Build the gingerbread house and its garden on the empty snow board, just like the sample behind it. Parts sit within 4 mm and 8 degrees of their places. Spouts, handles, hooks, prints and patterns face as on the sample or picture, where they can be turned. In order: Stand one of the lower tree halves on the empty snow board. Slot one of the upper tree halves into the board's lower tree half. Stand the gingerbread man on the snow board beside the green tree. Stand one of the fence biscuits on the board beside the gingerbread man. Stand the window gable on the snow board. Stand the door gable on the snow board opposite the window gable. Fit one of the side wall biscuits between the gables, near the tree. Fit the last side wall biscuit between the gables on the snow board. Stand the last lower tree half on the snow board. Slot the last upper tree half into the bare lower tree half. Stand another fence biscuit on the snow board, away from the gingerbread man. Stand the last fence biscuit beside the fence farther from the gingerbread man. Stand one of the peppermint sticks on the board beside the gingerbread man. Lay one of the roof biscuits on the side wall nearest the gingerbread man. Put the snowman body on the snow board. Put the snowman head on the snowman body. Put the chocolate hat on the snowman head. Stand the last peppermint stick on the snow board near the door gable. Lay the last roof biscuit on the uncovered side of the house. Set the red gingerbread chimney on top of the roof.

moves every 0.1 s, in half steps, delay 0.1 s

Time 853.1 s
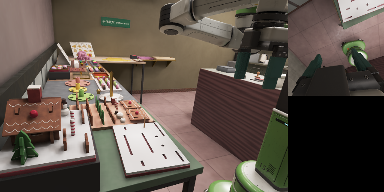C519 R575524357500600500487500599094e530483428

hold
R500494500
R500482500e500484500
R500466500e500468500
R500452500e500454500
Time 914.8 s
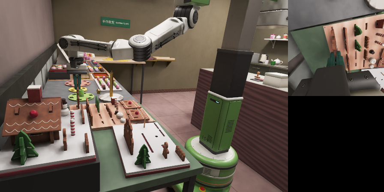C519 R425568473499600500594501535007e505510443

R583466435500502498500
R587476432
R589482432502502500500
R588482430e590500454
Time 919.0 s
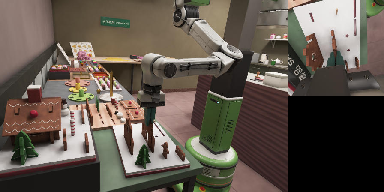C519 R514582403500600501596500527007e592516431

hold
hold
hold
hold
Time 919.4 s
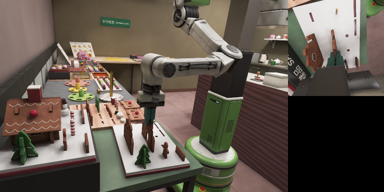C519 R514582403501600501596499527007e591515431

hold
hold
hold
R500486500
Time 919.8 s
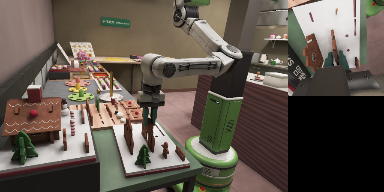C519 R514582403501600501596499527021e591516431

R500464500
R488448509
R463446525
R436464542500498500500
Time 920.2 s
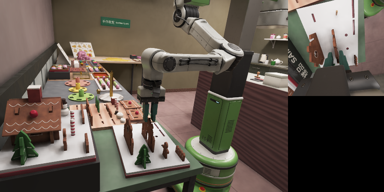C519 R514576404501600501596499527021e591513430

R418490552500496500500
R409510560500496500500
R403516562
R403516562500496502500
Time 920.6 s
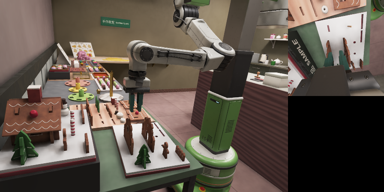C519 R495573415501600501596499529021e574515426

R405516561
R407516559498496500500
R405514561498496500500e407506505
R405516561e406504510
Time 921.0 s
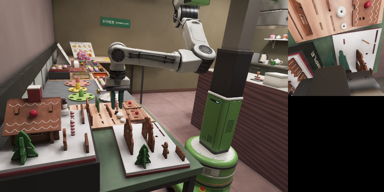C519 R478576426501600501595499531021e560518426

R405516559500498502500e405504516
R405516559500496502500e405504524
R407518561e404502531
R425528550498498500500
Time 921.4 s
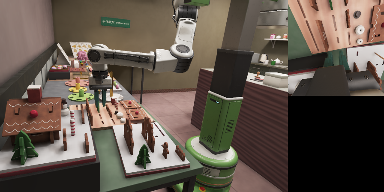C519 R455580440501600501594499534021e535518431

R455542529498498500500
R480538511
R495520503
hold
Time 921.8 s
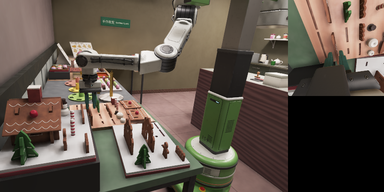C519 R447587446501600500594499535021e528520435

hold
hold
R500514500
R500530500
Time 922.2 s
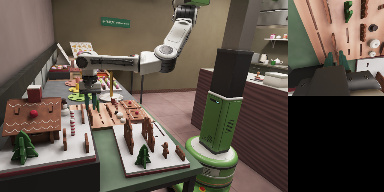C519 R447588446500600500594500535021e528521435

R500540502
R500538502
R500524500
hold
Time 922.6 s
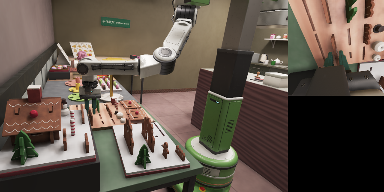C519 R446596446500600500594500535021e528524438

hold
R502498500500500500487
hold
R500500500
hold
